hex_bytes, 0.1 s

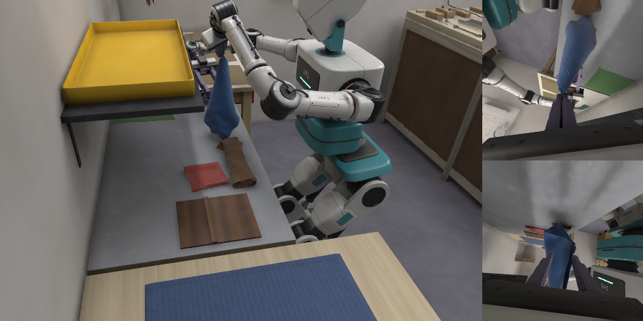R -96 602 1366, 41 34 -84, 90 0 44, 49. L -68 427 1298, -9 67 74, -82 36 -44, 2. Base. Camera 756, 1 56 83, 100 -1 0

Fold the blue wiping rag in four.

80B8068668008008009D1800800800800800800FFF800800800
